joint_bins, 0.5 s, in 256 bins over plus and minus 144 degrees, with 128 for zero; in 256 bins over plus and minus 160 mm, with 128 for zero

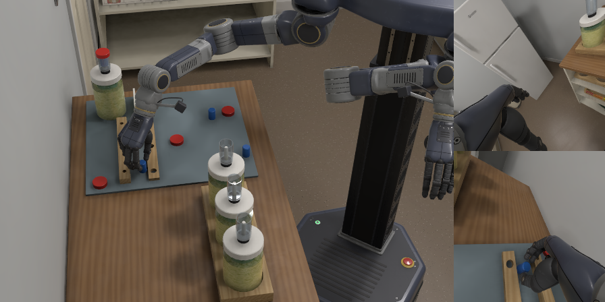R joints 78 68 -80 72 74 -56 -13, 533 -490 904, 0 0 -100, 100 5 0, 28, tips 15 26 125, 24 68 126, 6 69 125, -10 40 66, -22 39 59. L joints -58 81 56 137 -78 -98 -51, 355 237 1084, 0 0 -100, -94 -34 0, 96, tips 15 12 123, 21 -106 124, 4 -106 125, -13 -107 122, -28 -104 102. Torso joints 586. Base. Camera 1526 430 2158, -62 -40 -67, -54 84 0

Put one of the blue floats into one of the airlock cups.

128 128 128 128 128 128 128 2 128 131 128 128 124 128 128 122 128 128 128 128 128 128 128 128 128 128 128 128 128 128 255 128 128 128 128 128 128 128 128 128 128 128 128 128 128 128 128 128 128 128
